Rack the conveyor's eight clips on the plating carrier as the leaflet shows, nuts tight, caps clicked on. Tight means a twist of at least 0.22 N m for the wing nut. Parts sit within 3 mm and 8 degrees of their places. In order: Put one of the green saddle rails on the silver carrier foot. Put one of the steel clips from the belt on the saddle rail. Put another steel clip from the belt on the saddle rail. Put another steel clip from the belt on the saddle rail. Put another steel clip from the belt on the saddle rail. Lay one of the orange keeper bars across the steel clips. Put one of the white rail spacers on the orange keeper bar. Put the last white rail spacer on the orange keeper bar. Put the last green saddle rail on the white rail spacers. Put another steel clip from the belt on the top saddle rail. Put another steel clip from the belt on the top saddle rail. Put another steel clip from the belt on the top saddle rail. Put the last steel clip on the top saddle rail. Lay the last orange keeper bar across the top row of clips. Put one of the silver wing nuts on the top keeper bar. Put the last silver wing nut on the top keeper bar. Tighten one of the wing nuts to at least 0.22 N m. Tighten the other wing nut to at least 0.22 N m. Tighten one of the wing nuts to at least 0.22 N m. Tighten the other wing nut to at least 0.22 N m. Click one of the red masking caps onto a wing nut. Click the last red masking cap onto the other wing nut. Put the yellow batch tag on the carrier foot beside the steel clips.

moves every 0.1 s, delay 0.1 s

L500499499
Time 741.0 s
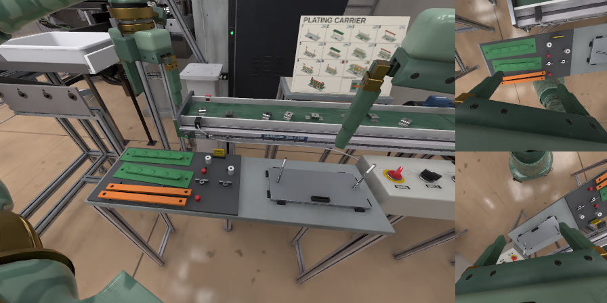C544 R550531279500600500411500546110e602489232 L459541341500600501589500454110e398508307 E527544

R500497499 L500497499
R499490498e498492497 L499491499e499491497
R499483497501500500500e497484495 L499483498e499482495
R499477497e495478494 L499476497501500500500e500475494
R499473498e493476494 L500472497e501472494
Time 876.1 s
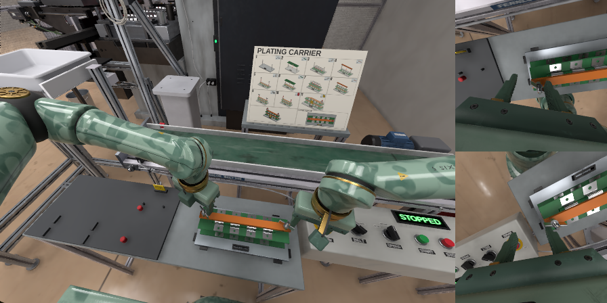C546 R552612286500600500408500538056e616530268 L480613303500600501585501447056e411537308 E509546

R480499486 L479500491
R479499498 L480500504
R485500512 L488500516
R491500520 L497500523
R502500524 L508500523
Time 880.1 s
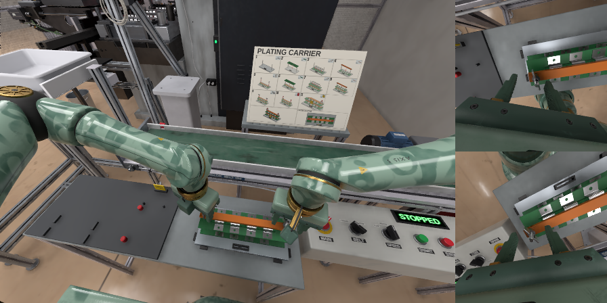C546 R541613289500600500407500538056e606532278 L481614300500600501584500446056e412537309 E509546

hold
L501500500
hold
hold
hold
R500499500500500500460 L500499499500500500460
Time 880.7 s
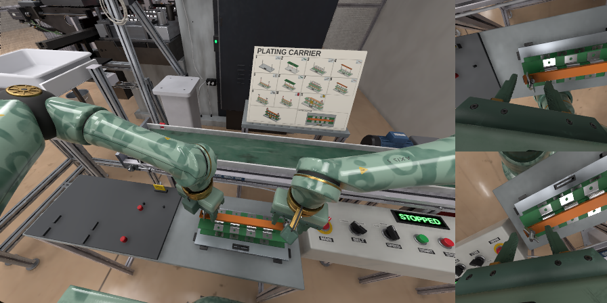C546 R541613289500600500407500538056e606532278 L483614300500600501584500446056e415537310 E509546

R500499500500500500460 L500499499500500500460
R500500500500500500465 L500500500500500500471
R500500499
hold
hold
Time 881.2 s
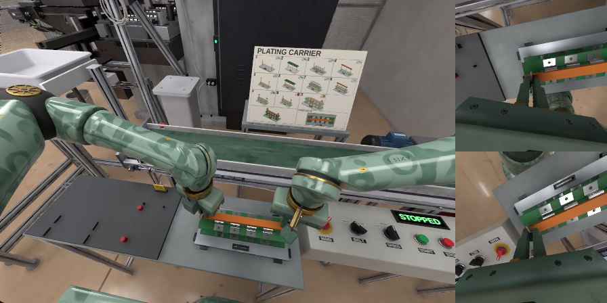C546 R541613290500600500407500538009e606532278 L483614300500600501584500446009e415537310 E509546

hold
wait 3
R500500500500512500500 L500499499500512500500
R500500500500534500500 L501499499500534500500
R500500500500549500500 L501499500500549500500
R500500500500554500500 L501499500500554500500
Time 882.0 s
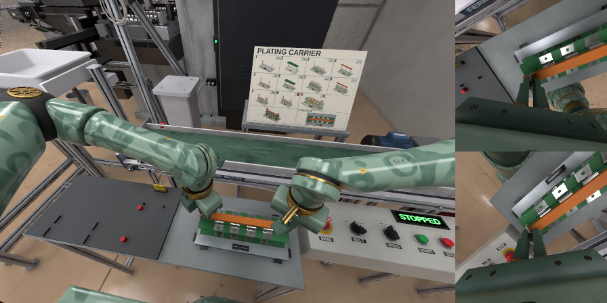C546 R541613289500600500424500566010e607534278 L483614300500600501563500422009e415538310 E509546

R500500500500555500500 L501499500501555500500e496511498
R500500500500555500500 L500499499500555499500
R500500500500555500500 L500500500500555500500
R500500499500555500500 L500500500501555500500
R500500499500554500500 L500500500501554500500
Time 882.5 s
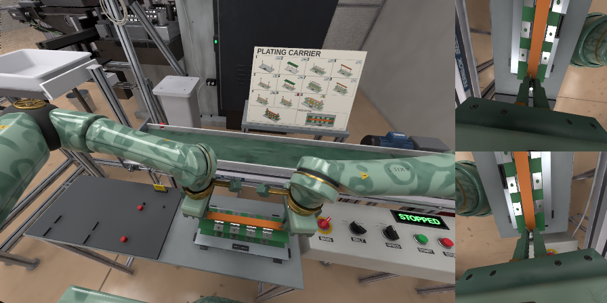C546 R541613290500600500517500599011e609543276 L483614300500600501466501406010e413543309 E509546

R500500499500554500500 L500500500500554500500
R500500499500555500500 L500500500500555500500
R499500499499555501500 L500500501501555500500
R499500499499555501497 L500499501501555499500
R499500499500555500500 L501499501501555500500
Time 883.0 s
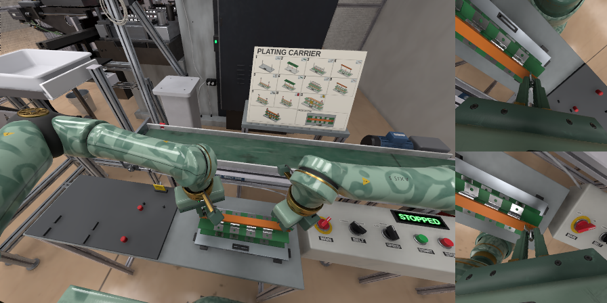C546 R541613290500600500592500539014e610552273 L483614300500600501402500480011e412547308 E509546

R499500499500556500500 L501499501501555500500
R499500499499557500500 L501499501501555499500
R499500498499546501500 L501499501501543499500
R499500498499524501500 L501499501501521500500
L501500500500506500500
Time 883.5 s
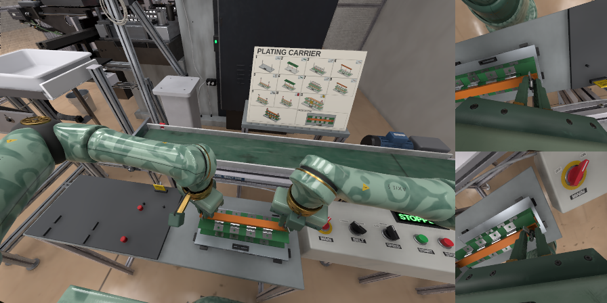C546 R541613290500600500589500455018e610560270 L483614300500600501422500562013e411551307 E509546

R499500499500504500500
hold
hold
R499500499500504501513 L501500500500501499519
hold
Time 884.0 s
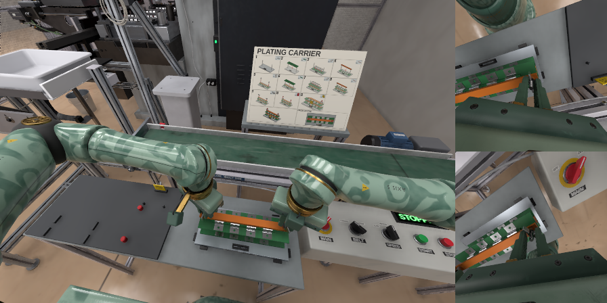C546 R541613290500600500589500454018e609561270 L483614300500600501423499563013e412551307 E509546

hold
hold
hold
L500499500
R500498500 L500497500
R501489500 L500488499
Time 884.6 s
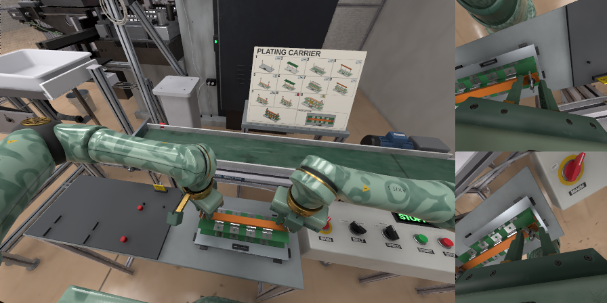C546 R541613290500600500587501451031e610561270 L483614300501600501423500564032e411551307 E509546

R502480501 L499478499500499501500
R506475502 L497476500500495501500
R512474504 L495480501499490501500
R524477508 L492488501499487500500
R537482513 L491494502500484500500
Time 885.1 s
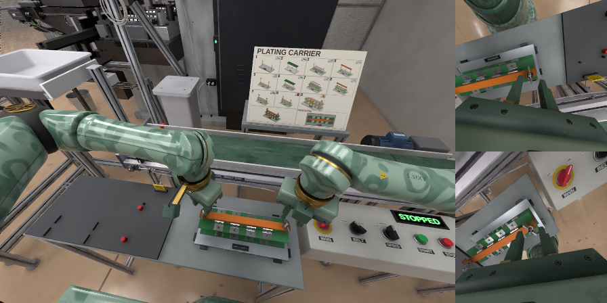C546 R543603291499600501587501451031e612555270 L482605301500600500419500558032e411544308 E509546

R547487517500500499500 L488498502500478500500e487499494
R552490518 L485500503500472500500e484499492
R554492518 L482501503500469500500
R554493519 L481502504500469501500
R551494518 L482503504500469501500
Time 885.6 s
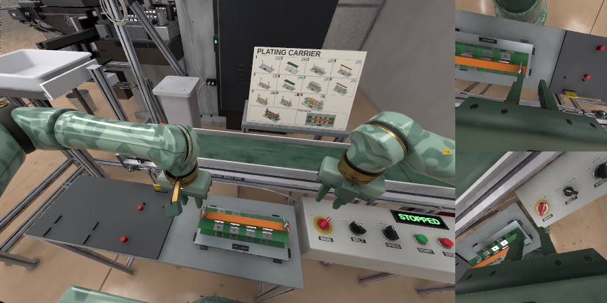C546 R568597299500600500587500451031e625546256 L475604302501600500402501517032e403541305 E509546

R547494516 L482504504500468500500
R536494512 L482505504500468500500
R523495508 L481505504500468500500
R511497504 L482505504500468500500
L482505503500468501500
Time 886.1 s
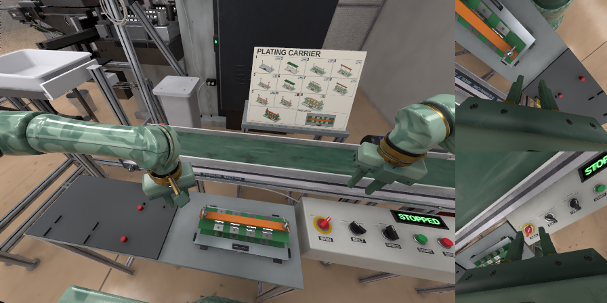C546 R590594307499600500587501451031e630542248 L465606305501600501409501459032e393540299 E509546

L482506504500468501500
L482506504500469500500
L481506503500469500500
L482506504500468500500
L482507504500468500500
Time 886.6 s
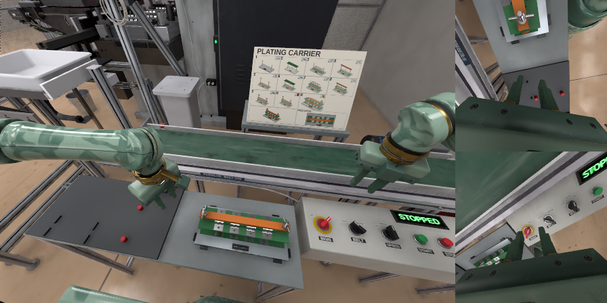C546 R590593307500600500587500451031e630542247 L455609307500600501448501415032e385540292 E509546

L482507504500468501500
L482507503500469500500
L482507503500469500500
L482508504500468500500
L482508504500468500500
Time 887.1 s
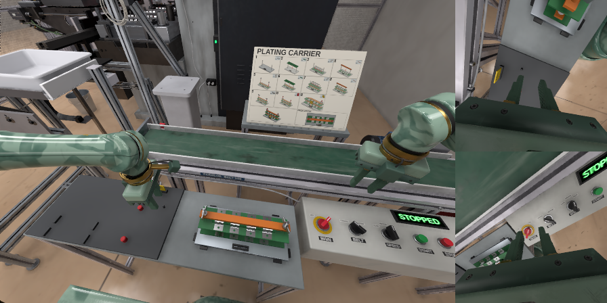C546 R590593307500600500587500451031e630542247 L445613309500600501506501400032e379540285 E509546

L482508504500468501500
L482508504500468501500
L482508504500468500500
L481508503500469500500
L482509504500469500500
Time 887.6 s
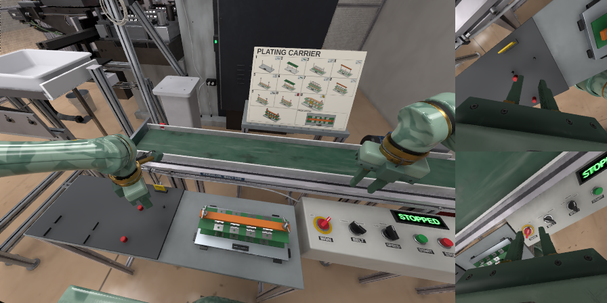C546 R590593307500600500587500451031e630542247 L435618311500600501562501421032e374541279 E509546

L482509504500468500500
L482510504500469500500
L483510504501471500500
L487508503501476500500
L491505501500484500500
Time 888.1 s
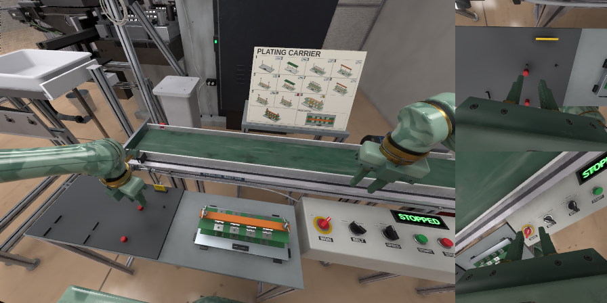C546 R590593307500600500587500451031e630542247 L425624314500600501595501468032e371542273 E509546

L495502501500492501500
hold
L500500500500500500500
hold
hold
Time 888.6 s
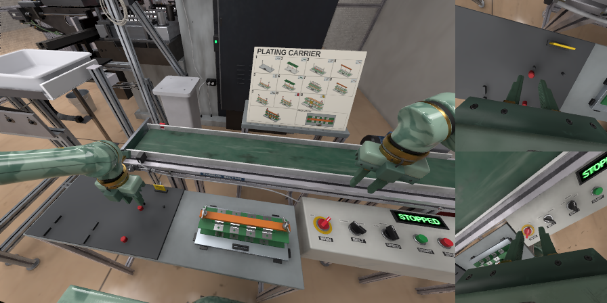C546 R590593307500600500587500451031e630542247 L423625314499600501599501483032e371542272 E509546

hold
hold
L500507499
L500516499
L501519498e504503507
L500518499
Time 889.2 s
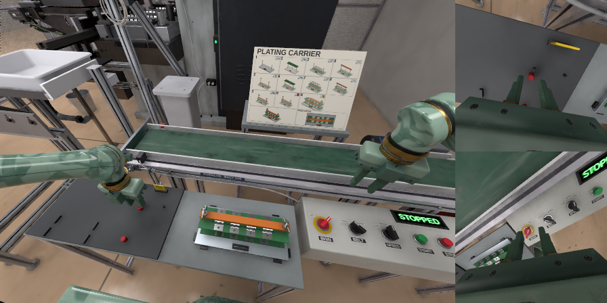C546 R590593307500600500587500451031e630542248 L423630314499600501599501483032e371543273 E509546

L500515500
L500513499
L500507500
L500502499500500500469
hold
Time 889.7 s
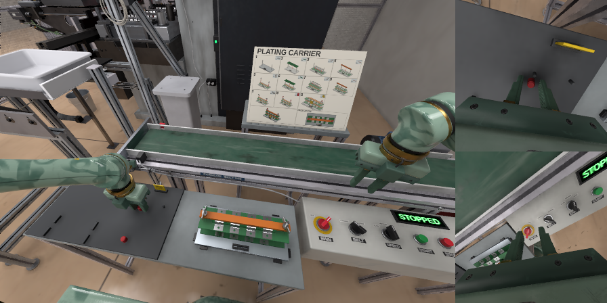C546 R590593307500600500587500451031e630542247 L423636314499600501599501483031e373545276 E509546

hold
hold
L500498500
L500489500
L502478499
L512469497
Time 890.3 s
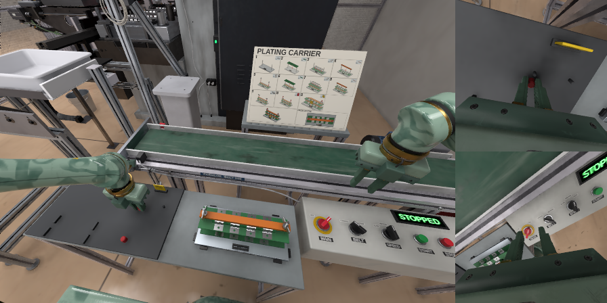C546 R590593307500600500587500451031e630542247 L423634314499600501599501483014e373544275 E509546

L525464496
L540463494
L551466492
L556469491e529488540
L558472490
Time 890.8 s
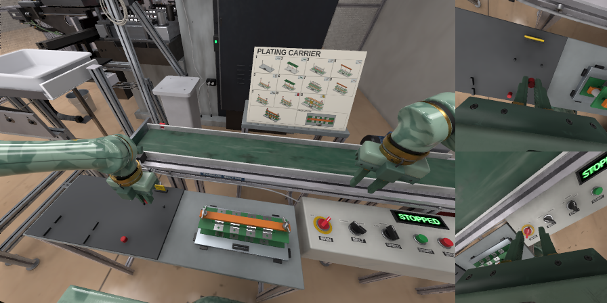C546 R590593307500600500587500451031e630542248 L439616312499600501599501483014e377540282 E509546

L559476490
L561479490
L561482490
L562485490
L563488489
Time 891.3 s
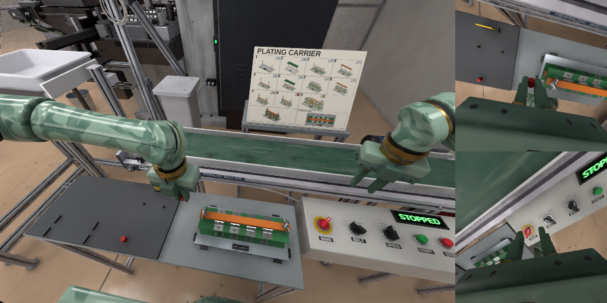C546 R590593307500600500587500451031e630542247 L472604306499600501599501483014e402533304 E509546

L564491489
L565494490
L564497490e564501508
L564501490e564505502
L564504490e564506496
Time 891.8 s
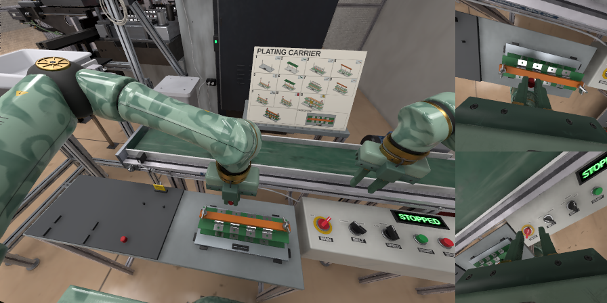C546 R590593307500600500587500451031e630542247 L506599301499600501599501483014e437528314 E509546

L563507490e562510491
L559510491e555514488
L546509493e541512488
L531506495e527509490
L515503498
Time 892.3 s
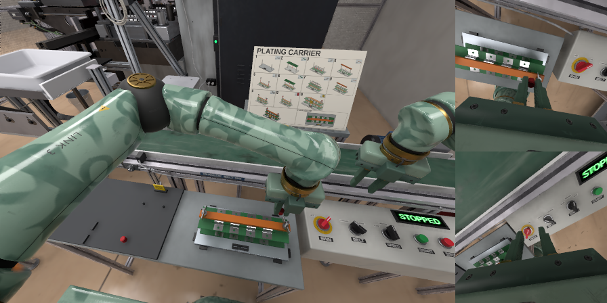C546 R590593307500600500587500451031e630542247 L537603295499600500599501483014e468533309 E509546

hold
L500500501
hold
hold
hold
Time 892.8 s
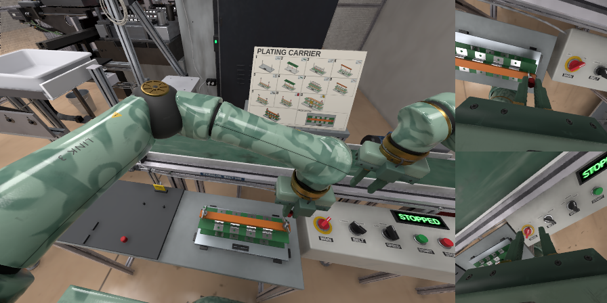C546 R590593307500600500587500451031e630542247 L541604295500600501599500483014e471534308 E509546

hold
hold
L498502492
L497505486
L498508489
L499510495
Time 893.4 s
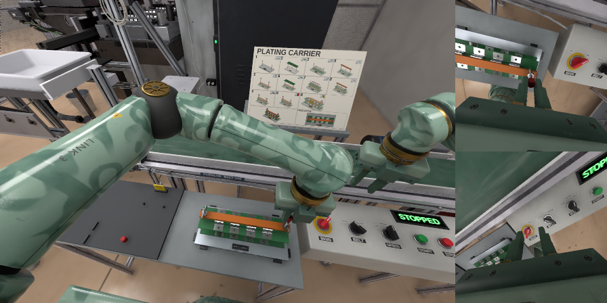C546 R590593307500600500587500451031e630542247 L540606292500600501599500483014e471535308 E509546

L499511499
L500510500
L500508500
L500508500
L500508500
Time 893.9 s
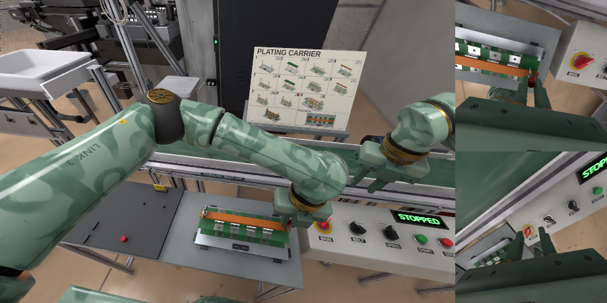C546 R590593307500600500587500451031e631542248 L540610291500600501599500483014e472537308 E509546

hold
L500506500
L500503500
L500500500
L500498500
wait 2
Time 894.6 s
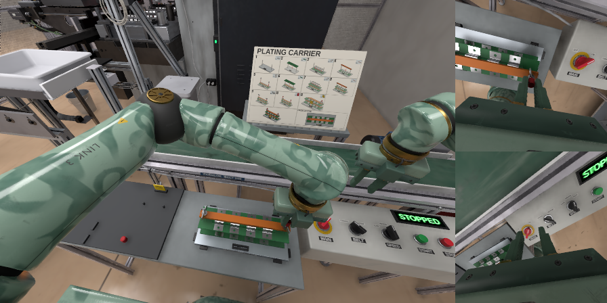C546 R590593307500600500587500451031e630542247 L540610291500600501599500483014e472537307 E509546

hold
hold
hold
L500499500
L500501500
hold
L500501500501500500516
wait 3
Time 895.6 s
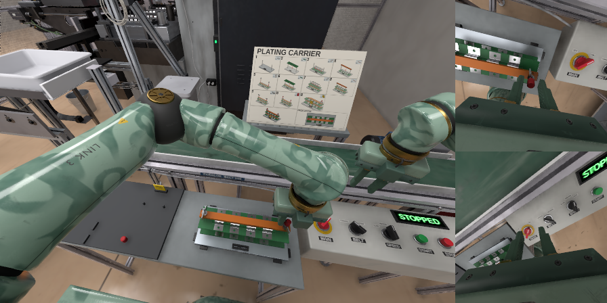C546 R590593307500600500587500451031e630542247 L540610291500600502599500483030e472537307 E509546

L499498499
L499487500
L498475501
L491464502
L482459504
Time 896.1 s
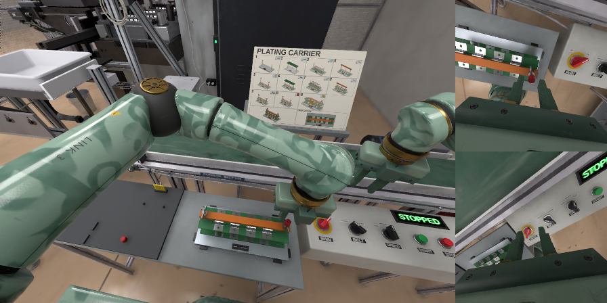C546 R590593307500600500587500451031e630542247 L539603291500600502599500483030e471533308 E509546

L469464508e467477509
L457474512
L446488514499500501500
L440499514
L438508513
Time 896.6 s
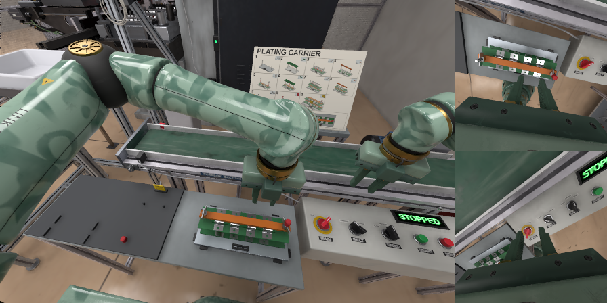C546 R590593307500600500587500451031e630542247 L518589297501600501599499483030e452522312 E509546

L438513511e437513500
L438517508
L439520505
L440522501
L440524498
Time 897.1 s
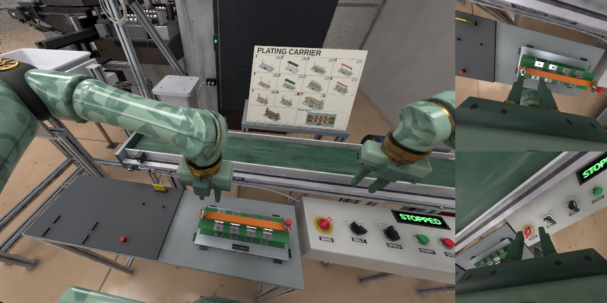C546 R590592307500600500587500451031e630542247 L486597302501600501599500483030e418527310 E509546

L440525495
L441525493
L442526489
L442526487
L443526485500500500500
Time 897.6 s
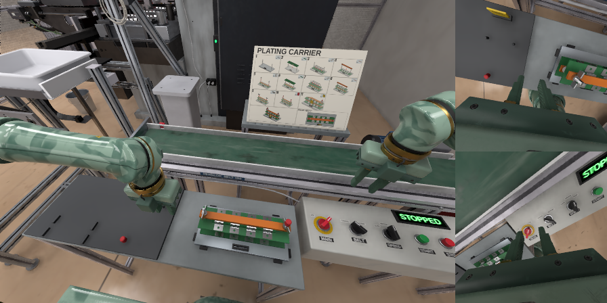C546 R590593307500600500587500451031e630542247 L454610299500600501599500483030e387537293 E509546

L444525483
L445523482
L449520483
L461515487
L473509491
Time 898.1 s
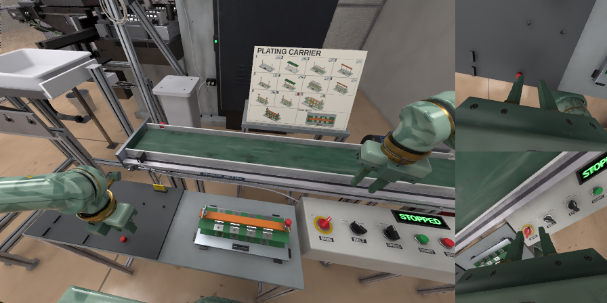C546 R590592307500600500587500451031e631542247 L425622291500600501599500483030e366540262 E509546

L486504495
hold
hold
hold
hold
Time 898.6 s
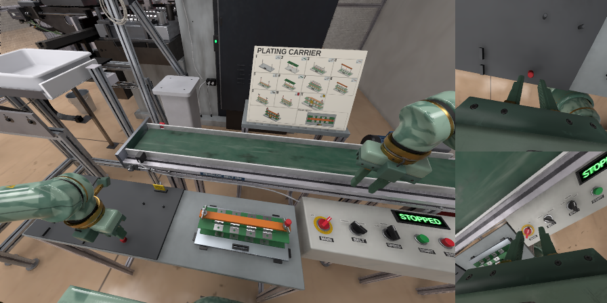C546 R590593307500600500587500451031e630542247 L420624289500600501599501483030e364539254 E509546

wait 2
L500508499
L500517499
L499519500
L499517499
L499515499
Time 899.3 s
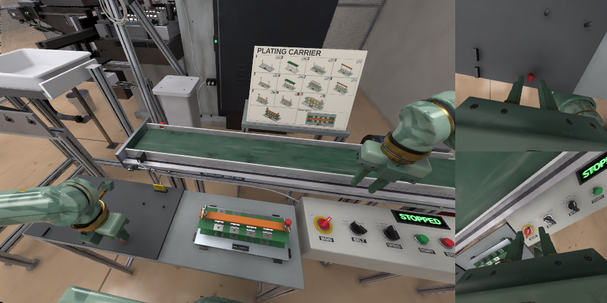C546 R590593307500600500587500451031e630542247 L420630288499600501599501483030e364541257 E509546

L500513499
L500508500
L500502500500500500470
hold
hold
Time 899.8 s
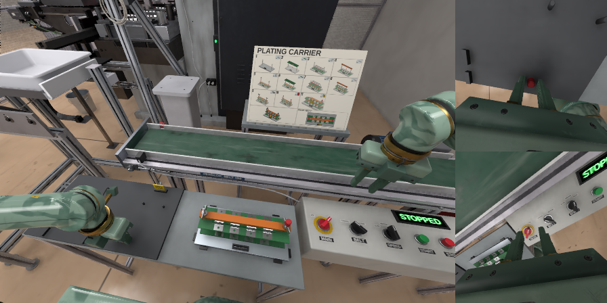C546 R590593307500600500587500451031e630542247 L420636288499600501599501483014e365542259 E509546

hold
L500498500
L500490500
L501481500
L508475504
